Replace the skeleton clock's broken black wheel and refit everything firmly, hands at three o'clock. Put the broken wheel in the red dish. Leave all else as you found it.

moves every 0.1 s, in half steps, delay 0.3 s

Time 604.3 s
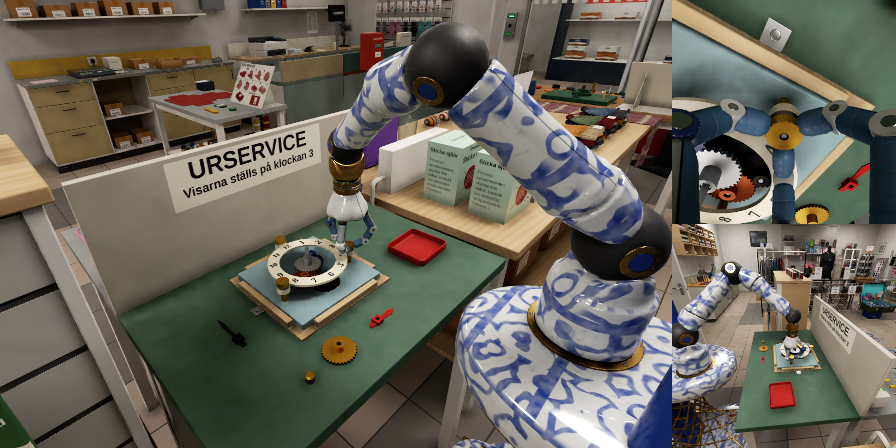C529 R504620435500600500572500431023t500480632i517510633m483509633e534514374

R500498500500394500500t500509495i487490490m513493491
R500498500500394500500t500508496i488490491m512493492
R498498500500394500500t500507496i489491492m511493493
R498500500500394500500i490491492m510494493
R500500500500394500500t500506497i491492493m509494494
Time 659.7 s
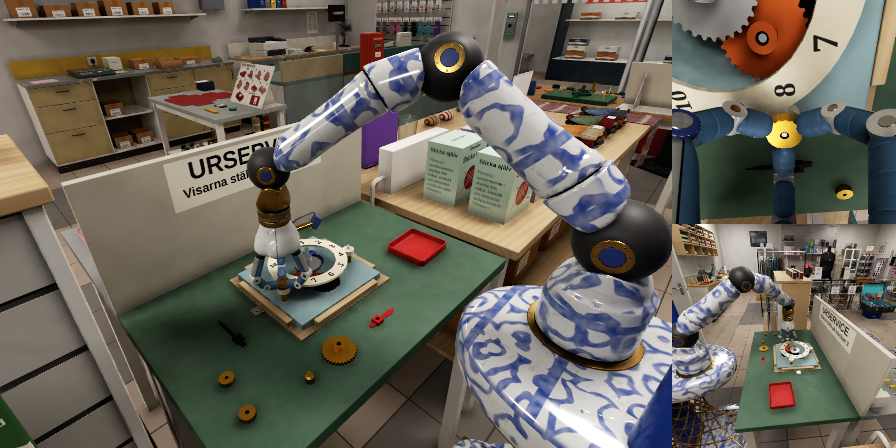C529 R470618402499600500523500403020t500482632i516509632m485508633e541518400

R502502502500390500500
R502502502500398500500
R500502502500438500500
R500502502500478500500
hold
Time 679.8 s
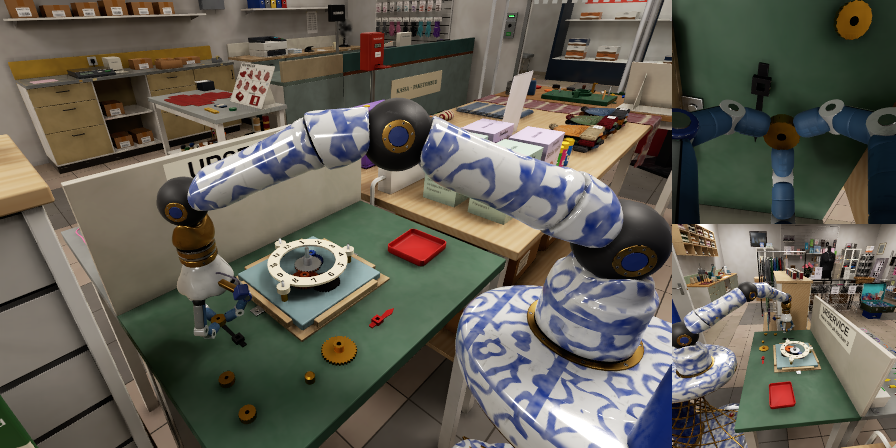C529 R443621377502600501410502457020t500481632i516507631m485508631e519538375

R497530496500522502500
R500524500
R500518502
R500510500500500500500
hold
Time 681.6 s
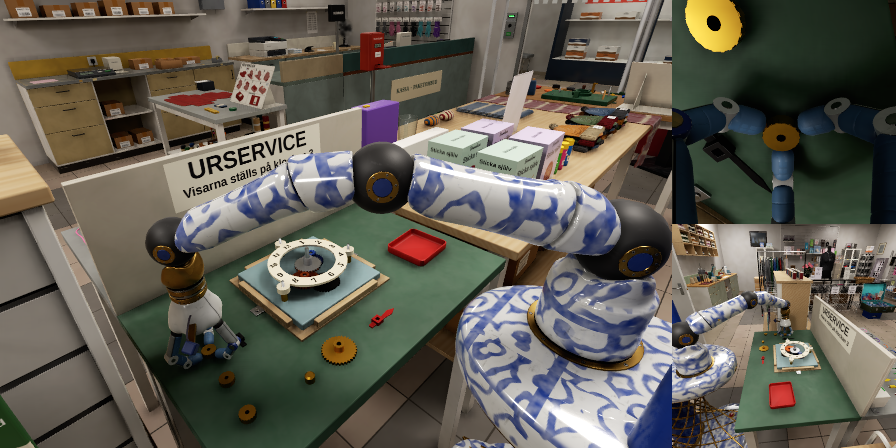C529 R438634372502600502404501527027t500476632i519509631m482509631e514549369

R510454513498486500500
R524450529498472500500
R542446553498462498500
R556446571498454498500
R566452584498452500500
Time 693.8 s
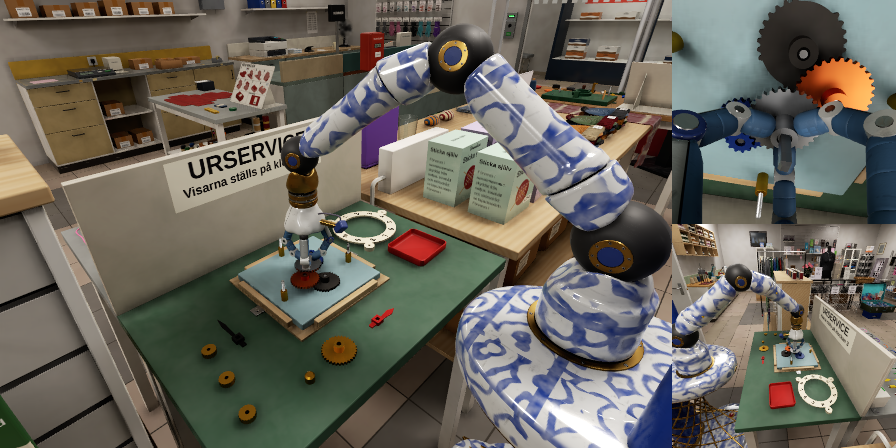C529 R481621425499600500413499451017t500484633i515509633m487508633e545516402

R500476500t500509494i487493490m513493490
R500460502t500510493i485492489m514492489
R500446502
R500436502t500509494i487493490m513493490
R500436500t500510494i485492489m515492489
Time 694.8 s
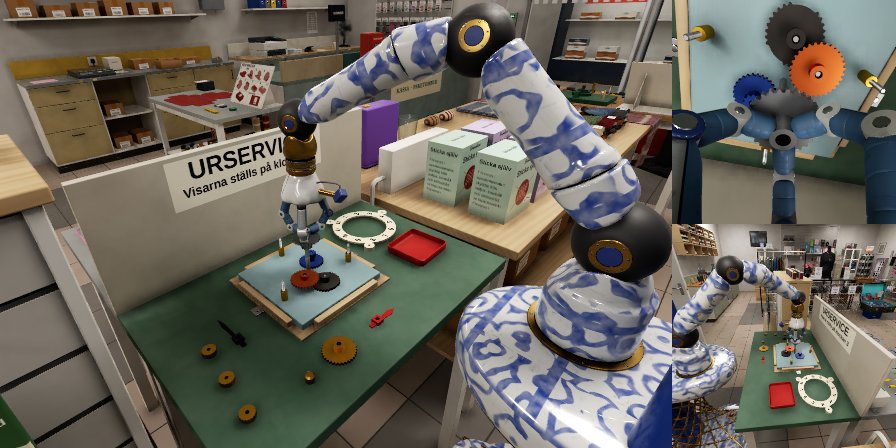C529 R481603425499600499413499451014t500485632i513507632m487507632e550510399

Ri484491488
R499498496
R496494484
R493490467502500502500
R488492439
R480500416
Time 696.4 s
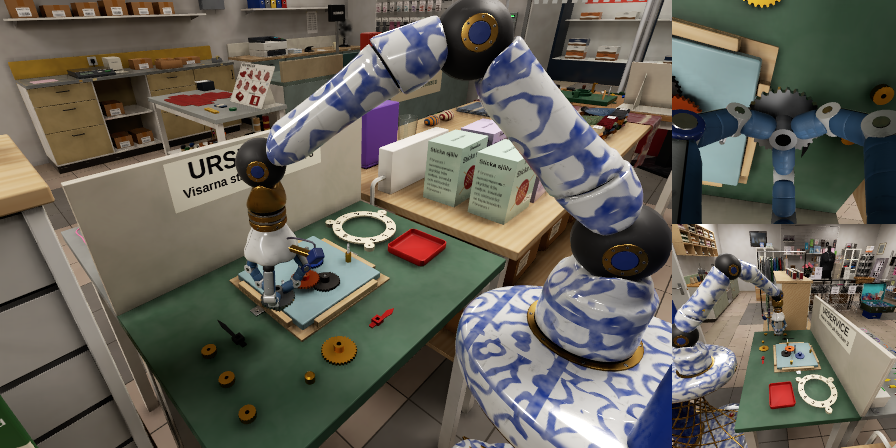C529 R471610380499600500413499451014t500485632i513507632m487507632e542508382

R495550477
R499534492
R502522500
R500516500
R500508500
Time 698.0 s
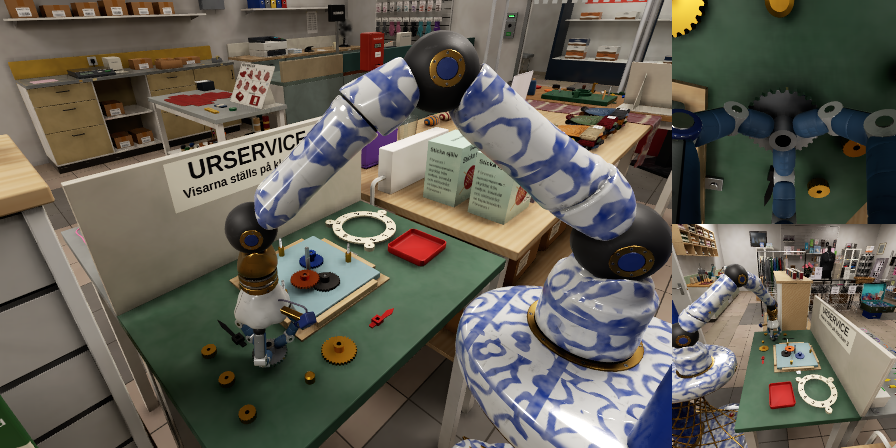C529 R468628367498600500413498451018t500483632i515508632m486508632e532517377

R500464502t500496501m495503501
R503460510
R508464525500502500500
R513464553500504500500
R519464576500504500500
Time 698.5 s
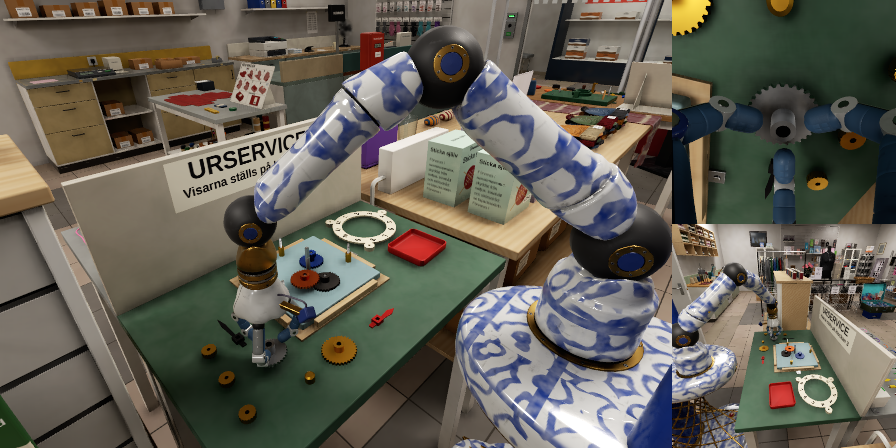C529 R468624367498600500413498451036t500474632i522513632m478513632e534515377

R523466592500504500500
R526468597500504498500
R526472599500506498500
R526476599
R526482597500504500500
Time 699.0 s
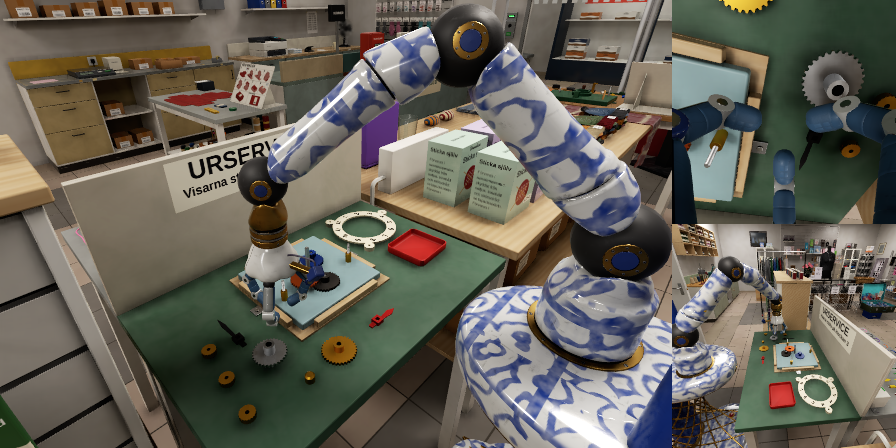C529 R472614383498600500411498454038t500473633i523513632m477514633e541510383

R525486591500504500500
R518498570500504500500
R513512547502504500500
R505534523
R501552506
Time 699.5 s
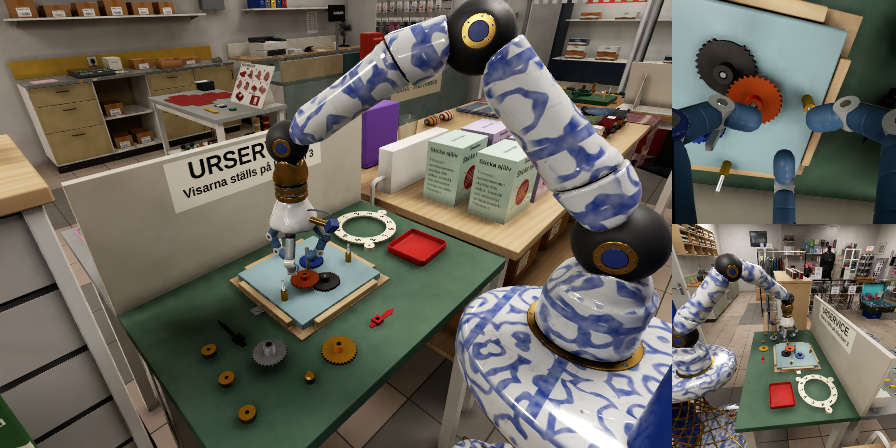C529 R478608409498600499410498457038t500473633i523513632m477514633e548508393

R500556500
R502546500
R502536500
R500528498
R500516498
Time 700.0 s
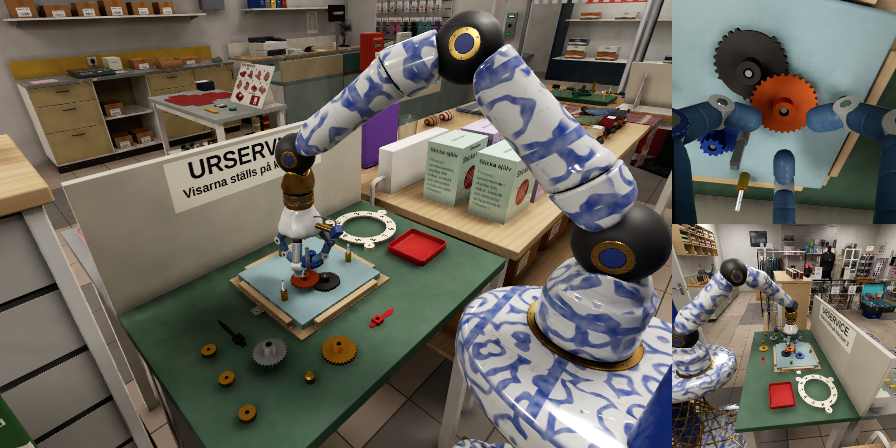C529 R480618415499600500409499459038t500473633i523513632m477514633e546512397

hold
hold
hold
hold
R500500500498496500500t500506500i496498500m504497500
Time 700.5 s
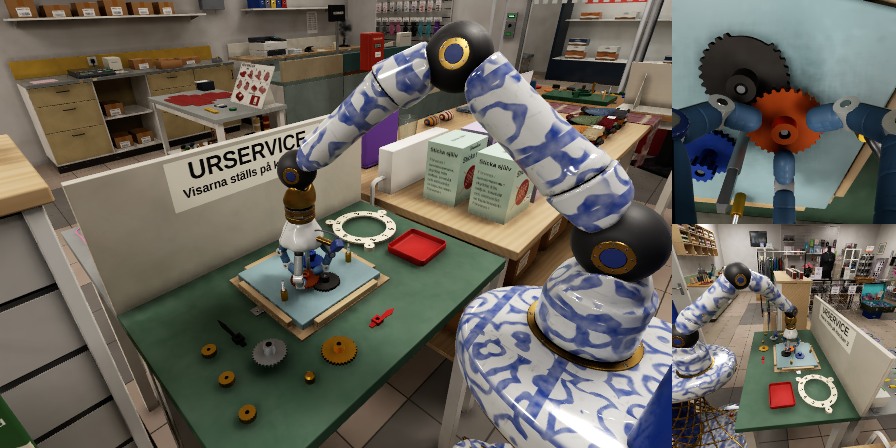C529 R480624415499600500409499459038t500473633i523513632m477514633e544515398

R500502500498492498500
R500502500500498498500t500505500i496498500m505497500
R500500500500506500500t500503500i496498500m505498500
Rt500502500i496498500m505498500
Rt500503500i496497500m505497500
R500500500t500503500i496497500m504497500
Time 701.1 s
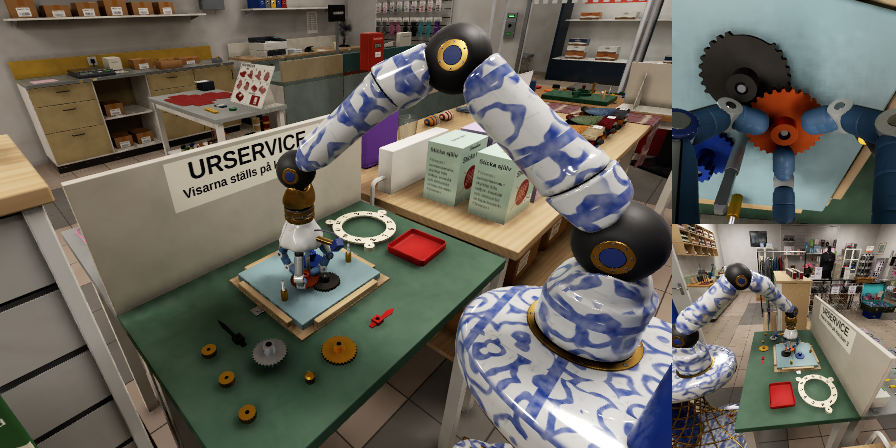C529 R480624415499600499410499457028t500479633i519511632m481511633e544516399

Rt500504500i496497500m505497500
Rt500504500i500500501m505497500
Rt500502500i501501500m500500499
R500498500t500504496i492496494m507496494
Rt500509493i485491489m514492489
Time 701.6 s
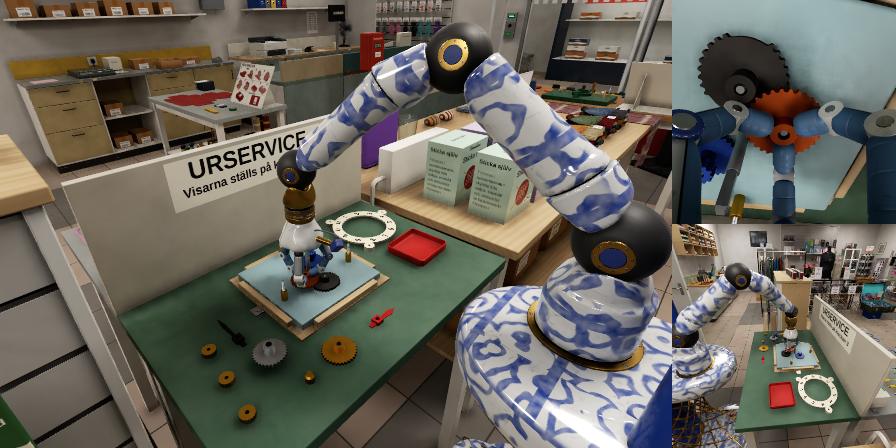C529 R480624415499600499409499459016t500483633i515508633m487508633e544515399

R500498500m514492489
R502496500m513492490
R502486500t500509494
R500474500i486492490m514492490
R500458500t500510493i485492489m515491488
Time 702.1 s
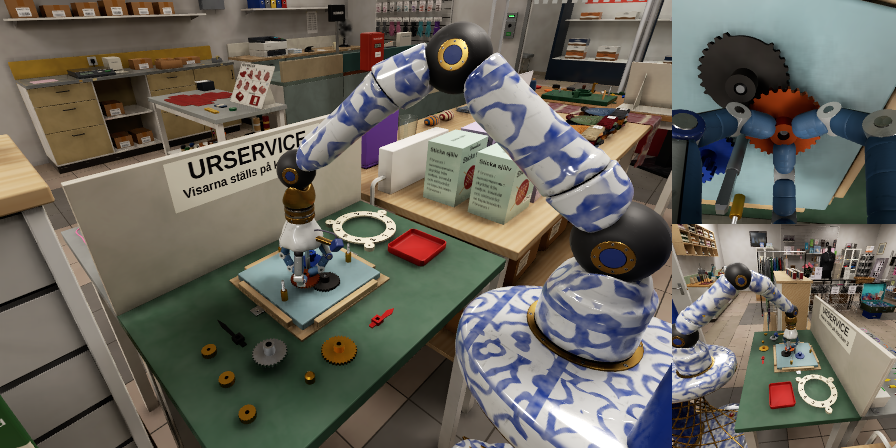C529 R480624415499600499409499459014t500484632i514508632m488507632e544515399

R500448500
R500440502
R500438502t500511492i483491487m516490486
R500446500t500513492i482490486m518489485
R500460500
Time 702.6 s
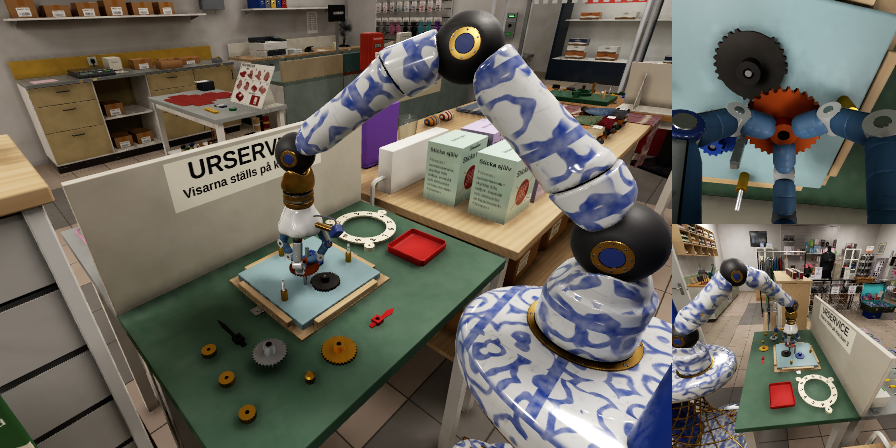C529 R480616415499600499409499459014t500485632i514508632m488507632e546512397

R498478500t500512491
R500494500
hold
hold
R514494500500506500500
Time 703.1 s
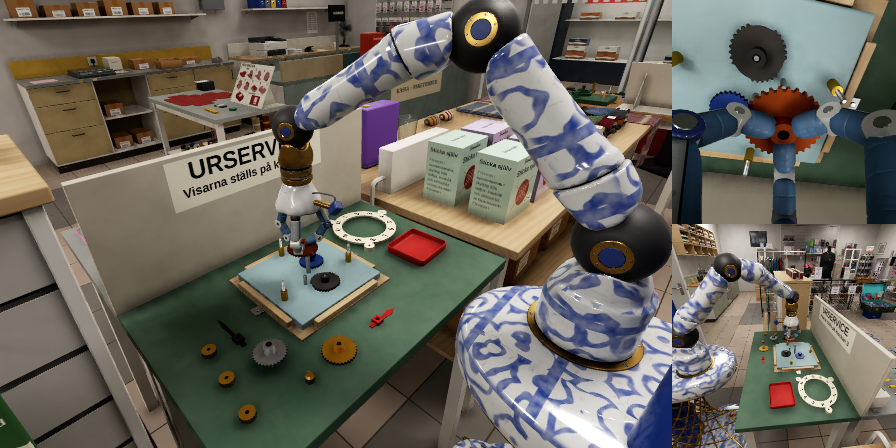C529 R480604415499600499409499459014t500485632i513507632m488507632e550508395

R530492500500512500500
R558496498500518500500
R582504497500522500500
R598512496500522500500
R601518498500522498500
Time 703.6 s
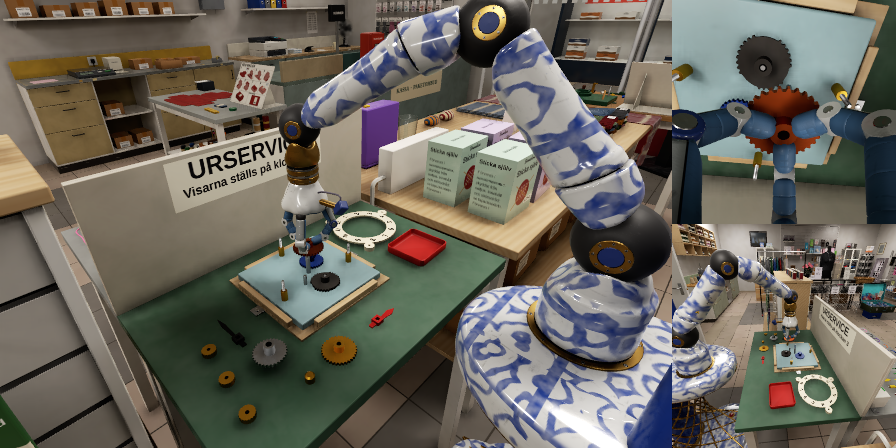C529 R484604415499600499407499464014t500485632i514508632m488507632e552506394

R601522498498522498500
R598524496498520498500
R598528496500520500500
R596534497500520498500
R594540497500522498500
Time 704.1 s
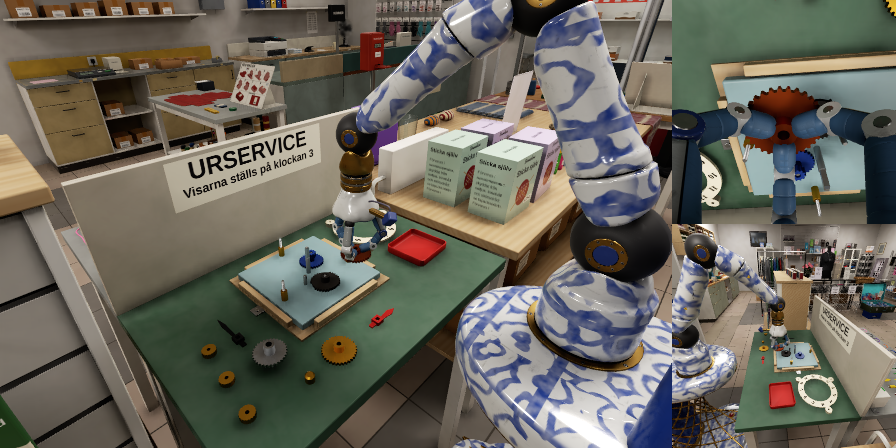C529 R510609414498600499401498484014t500485632i514507632m488507632e566496389

R588546496500522498500
R572550498500520500500
R552552499500516500500
R530544498500510498500
R510530499
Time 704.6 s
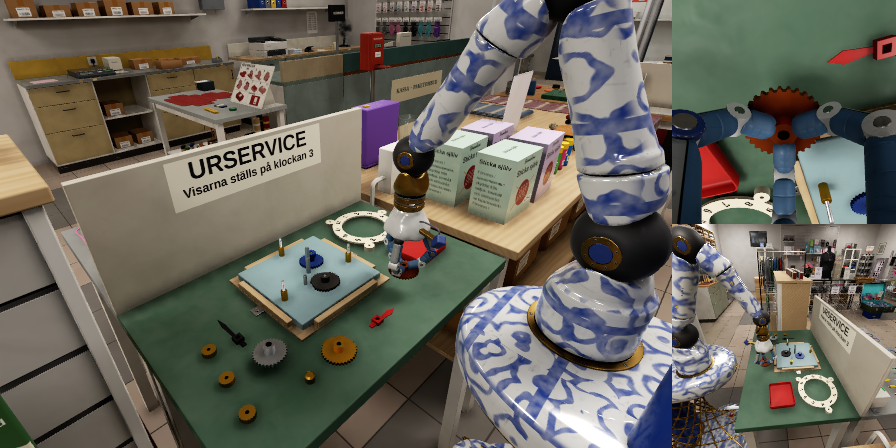C529 R535620413498600500400498504014t500485632i514507632m488507632e574492386

R502520500
R500516500
R500508500
hold
hold
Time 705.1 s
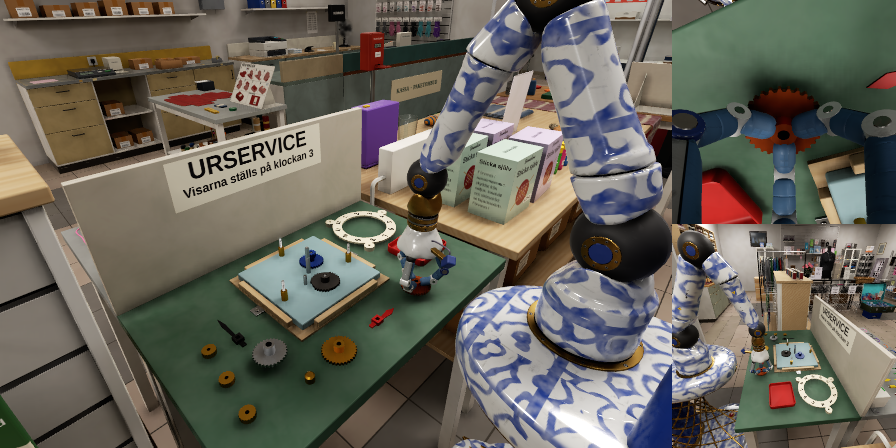C529 R540630413499600499400499510014t500485632i514507632m488507632e571496392

Rt500510494i486492490m514491489
Rt500503498i495497497m505497497
R500498500t500499500i501500500m499500500
Rt500498500i501501500m499501500
Rt500498500i502501500m498501500
R500498500t500498499m498501499
Rt500495500i505503500m494503500
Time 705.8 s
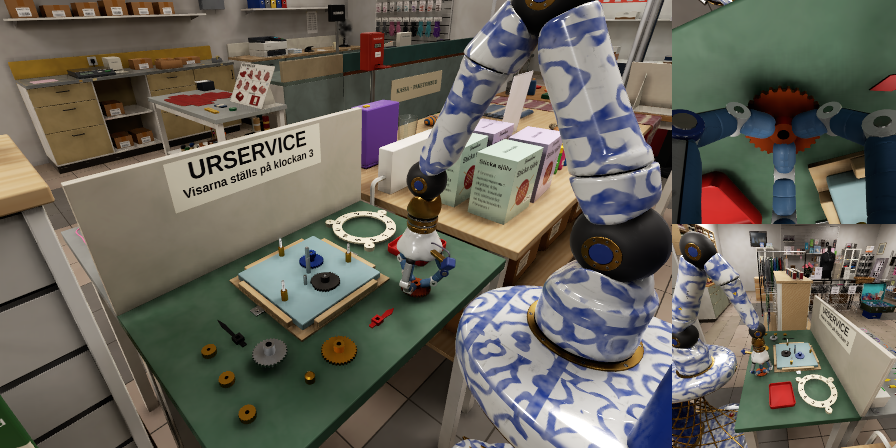C529 R540631413499600499400499510015t500484632i514508632m488507633e570496393

R500496500t500491500i508505500m490505500
R500482500t500493500
R498468500t500496500m495503500
R484462502500504500500
R464462503500508500500
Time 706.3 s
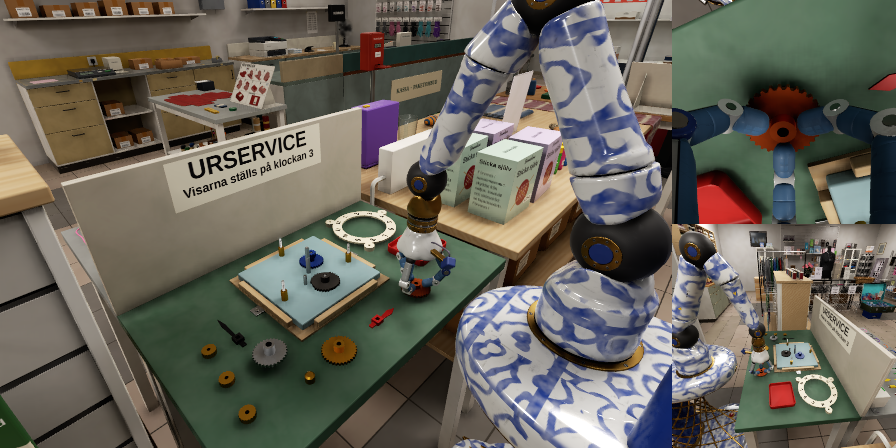C529 R540630413499600499400499510028t500477632i519511632m482511633e571496392

R438460503500512500500
R416458506500514500500
R404460507500512500500
R400464506498512500500
R398468506498514500500
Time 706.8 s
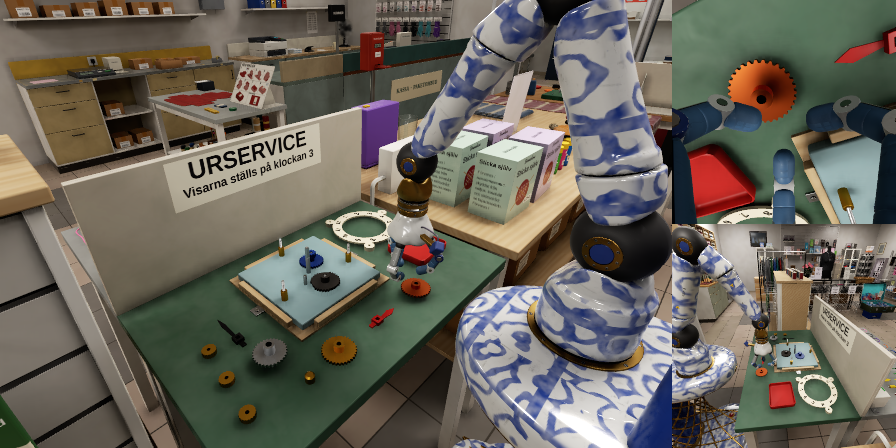C529 R533621414499600500401499515038t500473632i523513633m477513633e573493387

R398472506500514500500
R402476506502512500500
R412484506500512500500
R436498505500510502500
R462516503500508502500
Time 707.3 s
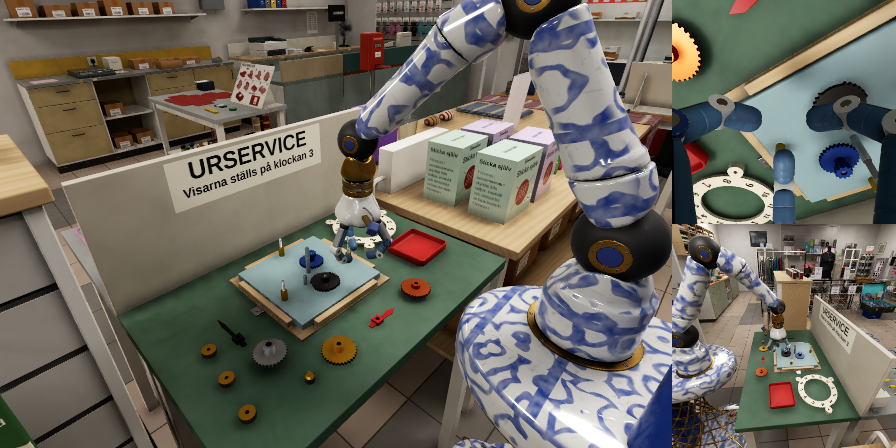C529 R509611415499600499404500526038t500473632i523513633m477513633e562498388

R486542500
R496562501
R502562500
R502550500
R502538500
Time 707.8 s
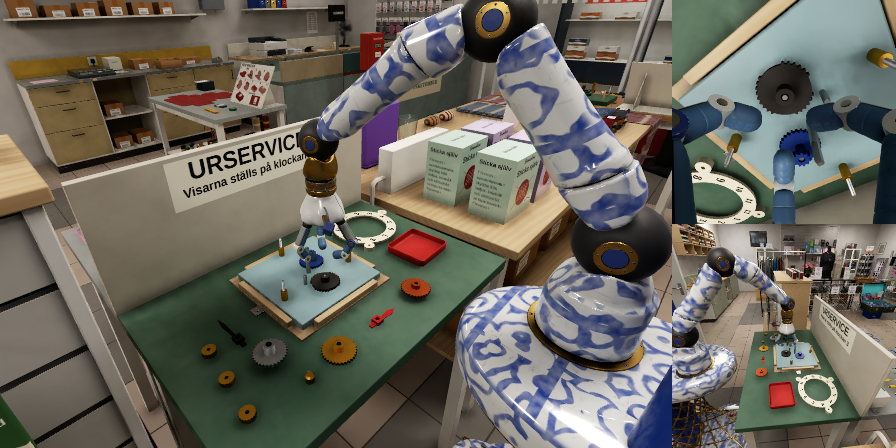C529 R491611416500600499406500535038t500473632i523513633m477513633e552505391

R500528500
R502516500
hold
hold
hold
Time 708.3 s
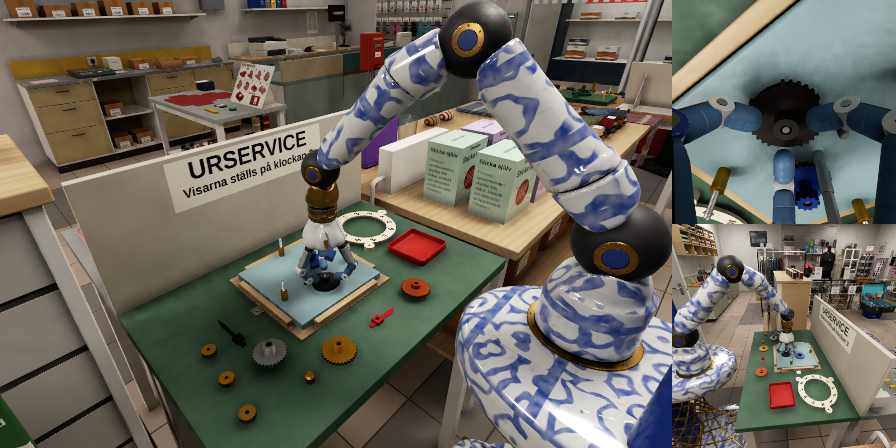C529 R491626416499600499406500535038t500473632i523513633m477513633e547510394

R498500498t500506500i496498500m504497500
R498502498
Ri496498500m505497500
Rt500503500i496497500m505498500
R500500500i496497500m505498500
Rt500503500i496497500m505497500
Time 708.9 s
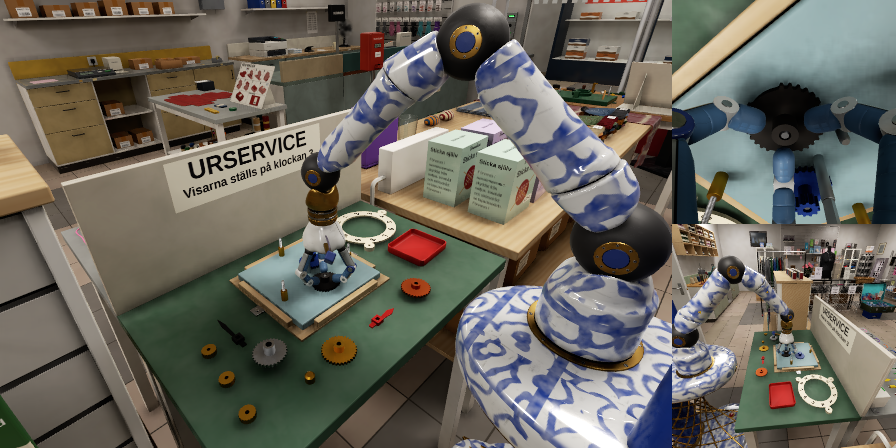C529 R491626416499600499406500535031t500477632i521512633m479512633e546510394

Rt500503500i496498500m505497500
Rt500504500i495498500m505497500
R500498500t500504500i498499500m505497500
Rt500501500i500500499m500500499
Rt500503497i493496495m507496494
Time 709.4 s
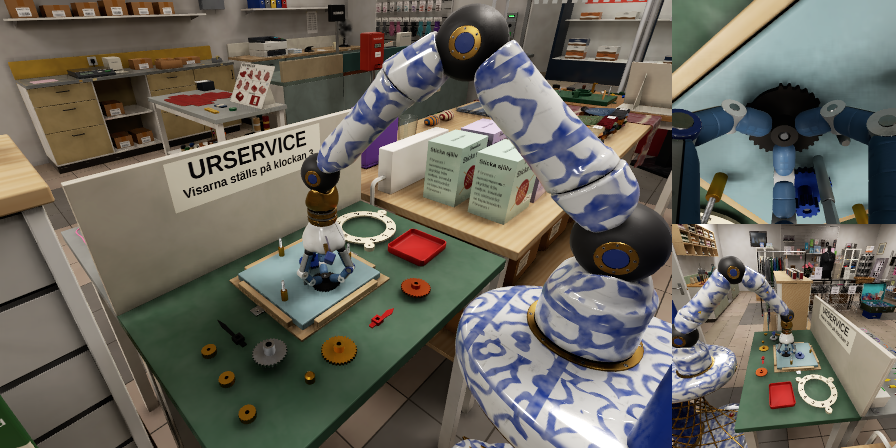C529 R491627416499600499406500535019t500482633i516509633m486508633e546510394

R500498500t500508494i486492490m513492489
hold
R500494500t500508495
R502482500
R502466500m513493490
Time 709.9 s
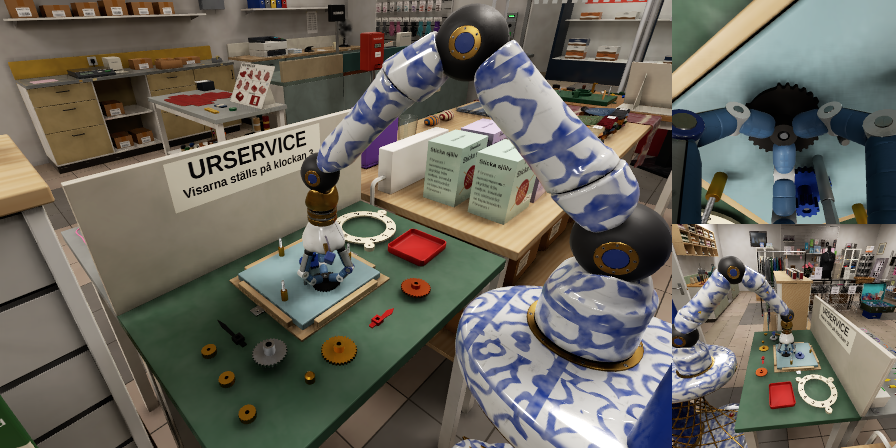C529 R491627416499600499406500535015t500484632i514508632m488507633e546510394

R500446500t500509494i487493491
R500430500i486492490m514492489
R500432500t500511493i484492488m516491487
R500446500t500511492i483491487m517490486
R498470500
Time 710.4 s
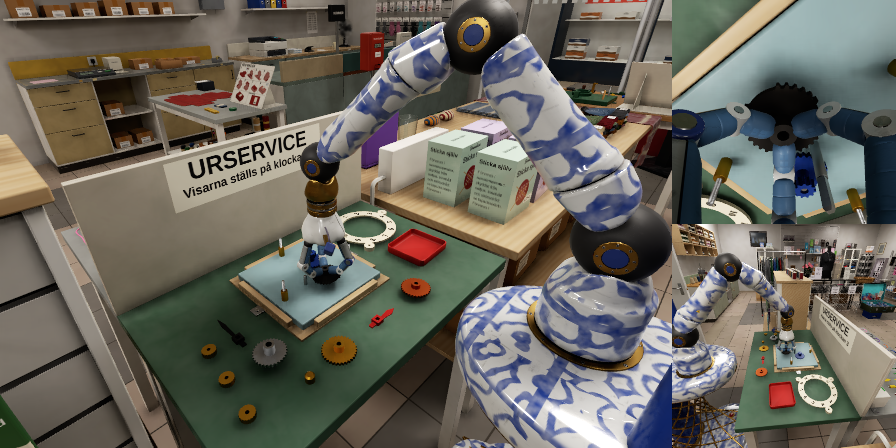C529 R491620416499600499406500535014t500484632i514507632m488507632e549507392

hold
hold
hold
R514492510502502500500
R531486522502506502500
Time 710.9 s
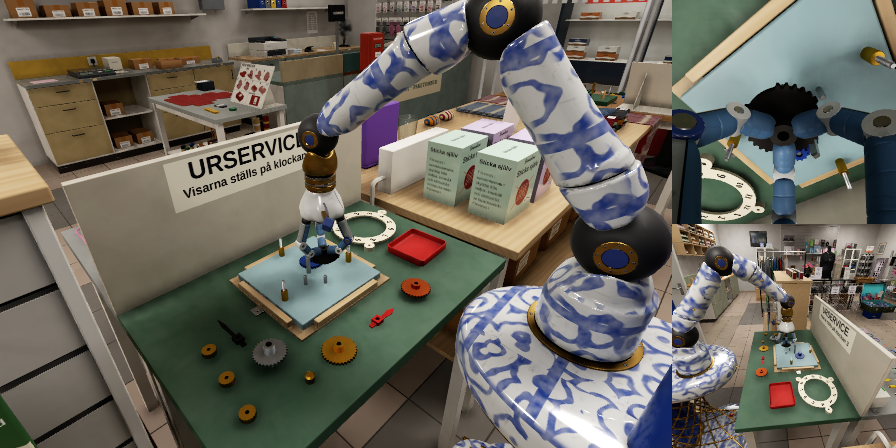C529 R491609416499600499406500535014t500484632i514507632m488507632e553503390

R554488537500506502500
R571498549500506500500
R581506557500506500500
R585510559500506500500
R587514561500506500500
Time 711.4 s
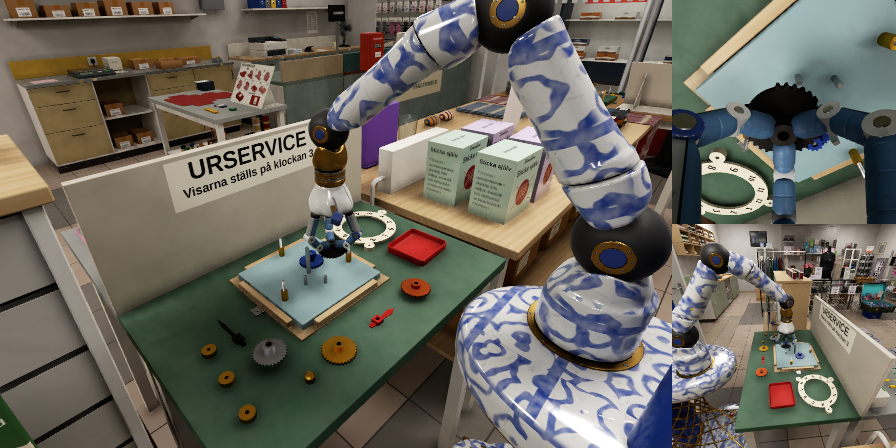C529 R497607420498600500407499538014t500484632i514507632m488507632e558501390

R587518559500506498500
R585520559500506498500
R583520559500506500500
R583522559500506500500
R585526557500506498500
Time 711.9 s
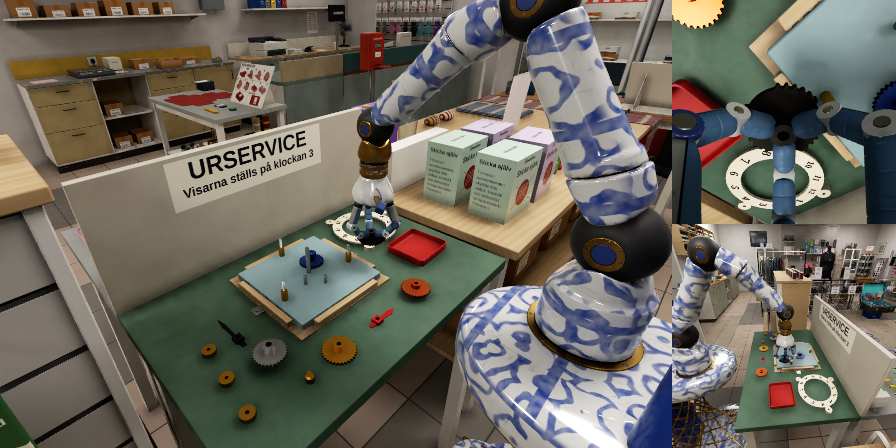C529 R517610435498600500410498543014t500484632i514507632m488507632e567498395

R580532553500508498500
R574534550502508500500
R556532537502506500500
R533526522
R514514510
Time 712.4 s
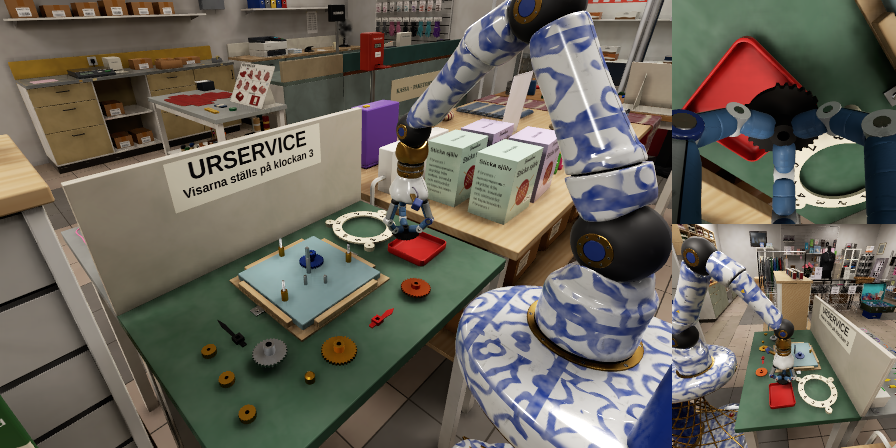C529 R541618452498600499413499548014t500484632i514507632m488507632e574500403

hold
hold
R500498498500502500500
hold
R500502500
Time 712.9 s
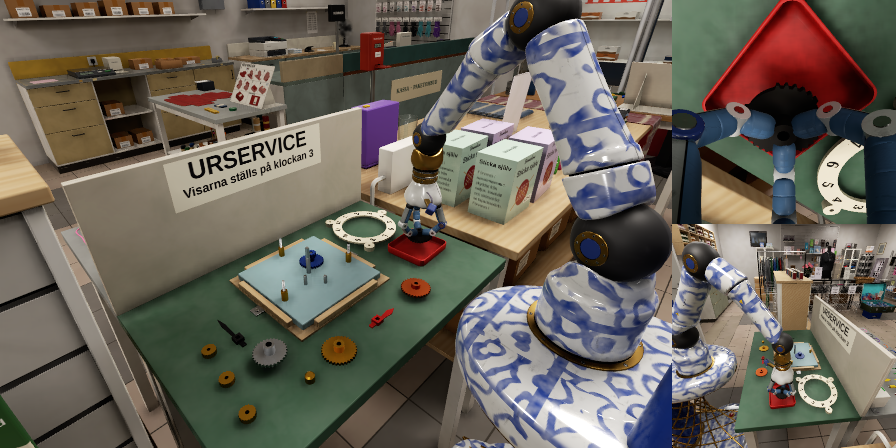C529 R550624458498600500414499551014t500484632i514507632m488507632e576503408

R498514500
R494526501
R494528501
R494524501
R496520501
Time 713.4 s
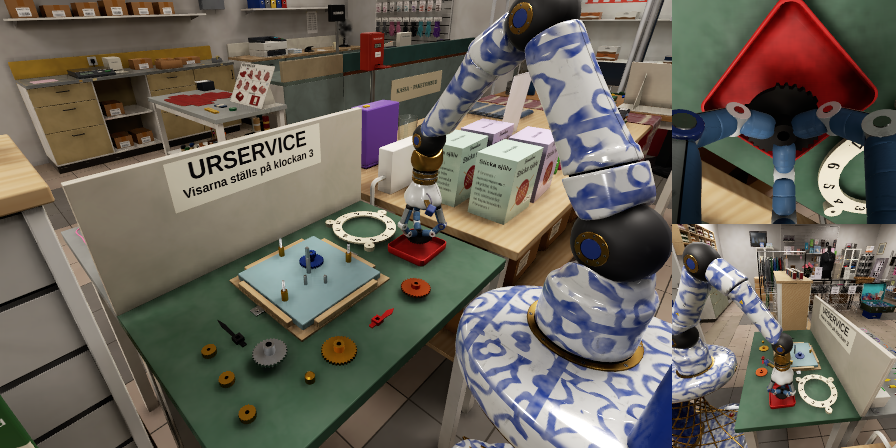C529 R550624458498600500414499552014t500484632i514507632m488507632e576504409

R498516500
hold
hold
hold
Rt500506496i491495494m509494494
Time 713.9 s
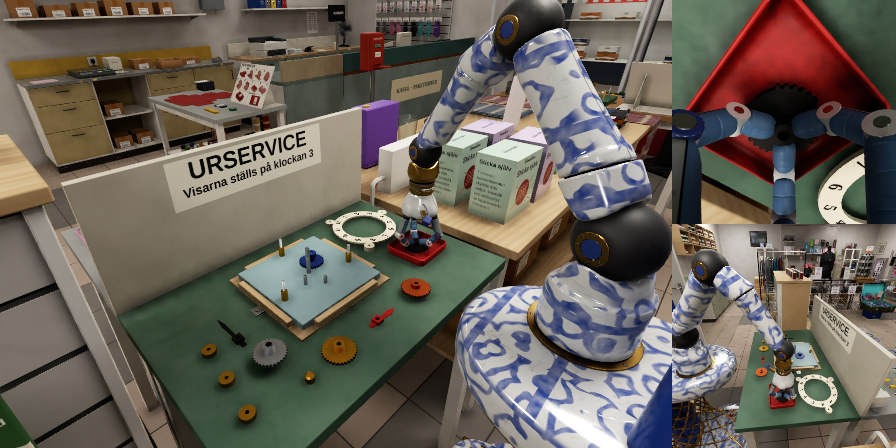C529 R548631458498600500414499552014t500484632i514507632m488507632e573507413

R500498500t500501500i499500500m501500500
Rt500499500i501500500m499500500
Rt500498500i502501500m499501500
Rt500498499m498501499
Rt500497499i502501499m498501499
Rt500492500i507504500m491505500
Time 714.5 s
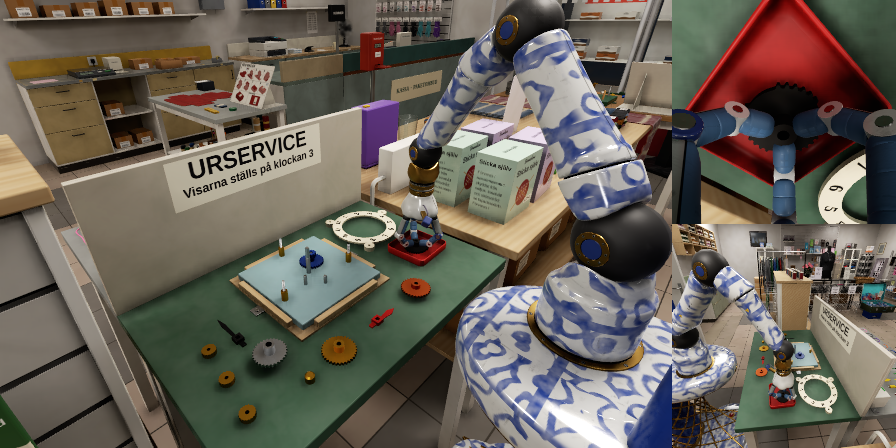C529 R548632458498600500414499552016t500483632i514508633m488507633e573507413

R500496500t500490501i509506500m489506500
R500480500498500500500t500493501
R497466496
R490460483500498500500
R479462465500496500500
R463470438500494500500
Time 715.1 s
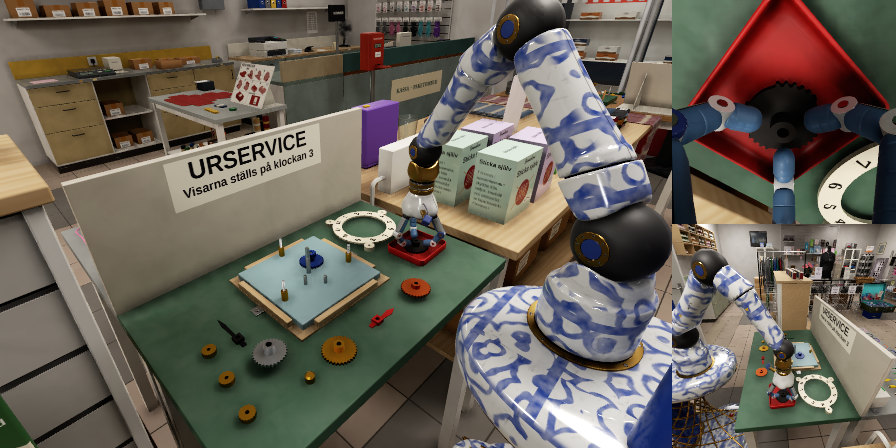C529 R548630458498600500414499552038t500472632i523513632m477513632e574507412

R453478420500494500500
R447484410
R447488408498496498500
R445492409498494498500
R445494407498494500500
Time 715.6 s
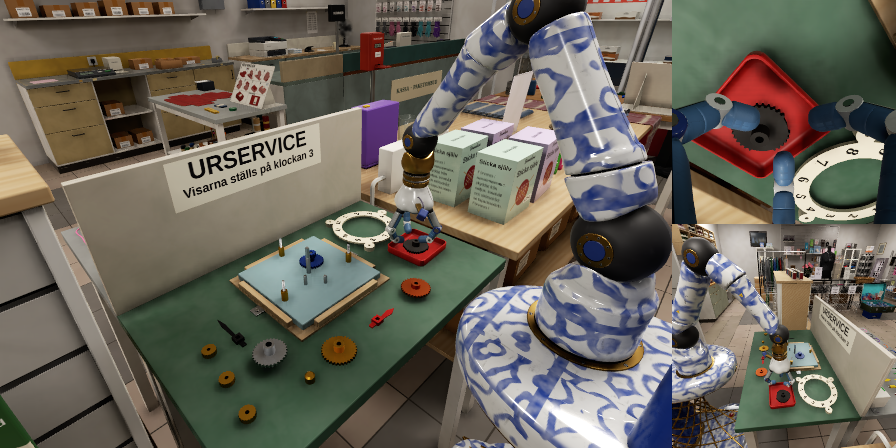C529 R542622448498600500413498549041t500472633i525514632m475514632e573500401

R445496407
R447498406500496500500
R447500406500494500500
R445502407498494500500
R445504407498494500500
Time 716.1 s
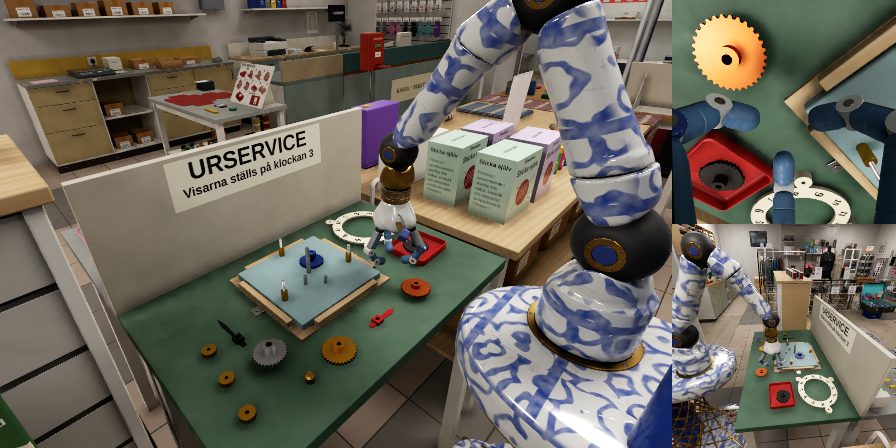C529 R527619420499600500411499545041t500472633i525514632m475514632e568495389

R445506407
R447508406498496500500
R447512408498494500500
R449520412500494502500
R455524421500494502500
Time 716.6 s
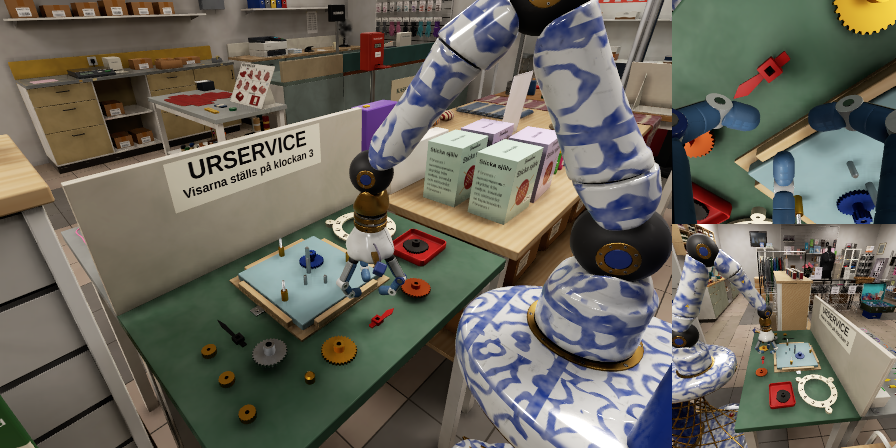C529 R512620395500600500409500541041t500472633i525514632m475514632e561496380

R470528446
R486528474498496500500
R495518491
hold
hold
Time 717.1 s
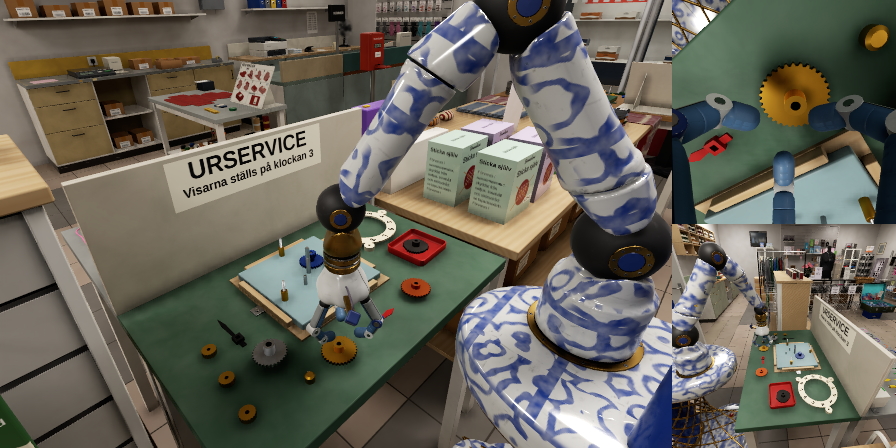C529 R500626374500600500407500536041t500472633i525514632m475514632e550500373

hold
hold
R498508500t500504500i498499500m502499500
R494518501t500506500i496498500m504498500
R494524501
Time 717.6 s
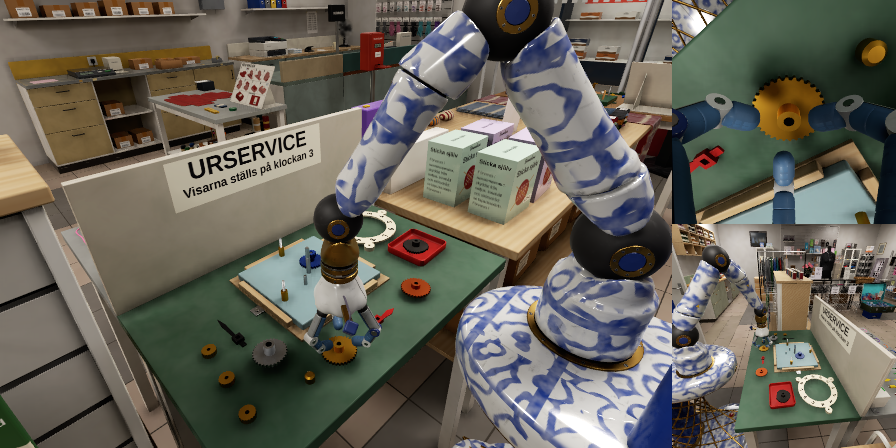C529 R500628373499600499406500535041t500472633i525514632m475514632e548501373

R498522500502500502500t500504500i496498500m504498500
R500512500i496498500m504498500
Rt500502500i496498500m504498500
Rt500503500i496497500m504498500
Rt500503500i496497500m504498500
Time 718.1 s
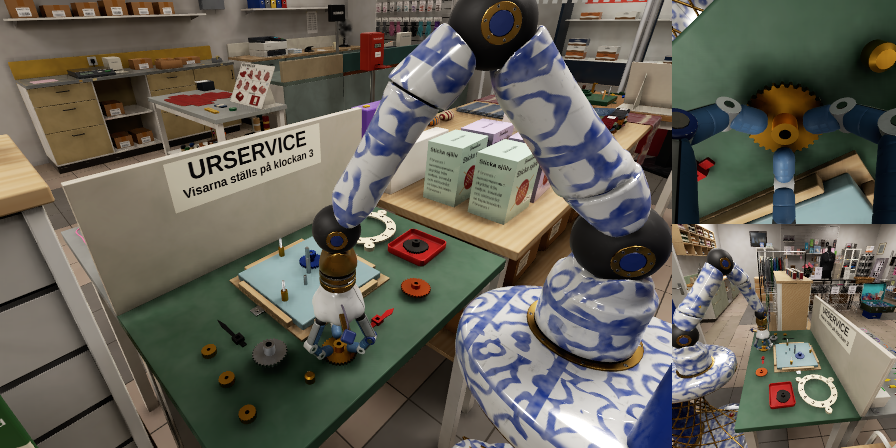C529 R499633373499600500406499535030t500478633i520512632m480512632e545504373

Rt500504500i496497500m504497500
Rt500504500i496498500m504497500
R500498500t500504500i500501500m504497500
Rt500499500i501501500m504498500
R500498500t500502498i496497497m504498497
